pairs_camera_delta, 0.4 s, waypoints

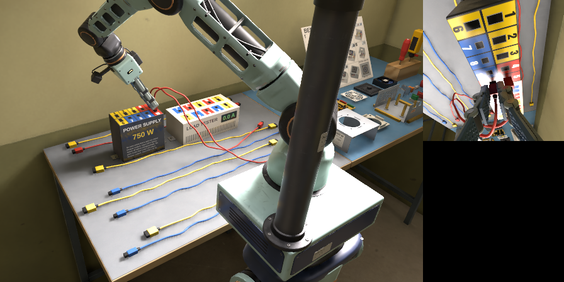R -192 -124 1144, 38 58 72, -57 -46 68, 15. Base. Camera 717, 4 -83 -55

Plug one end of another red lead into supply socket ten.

position x=-1 y=+15 z=+10 rotation rx=-0.5 ry=-0.5 rz=+0.7 grip=-15 | base forward=+0 left=+0 turn_left=+0.0
